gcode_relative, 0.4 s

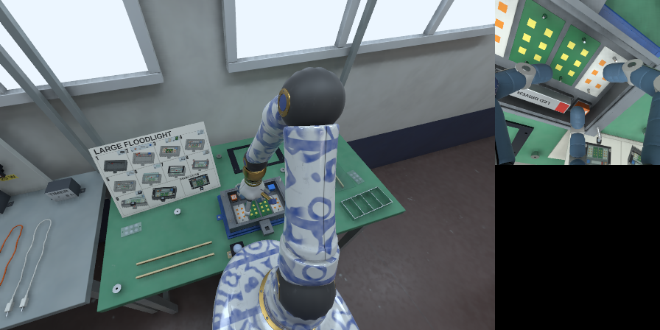R 400 0 883, -1 6 -100, -2 100 6, 59, tips 0 -37 139, 33 19 139, -32 19 139. Base. Camera 14 128 1605, 61 -19 -77, -29 -96 0

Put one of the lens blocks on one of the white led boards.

G91 G1 X8.6 Y63.1 Z24.4 A-0.3 B-0.8 C10.7 S59.2
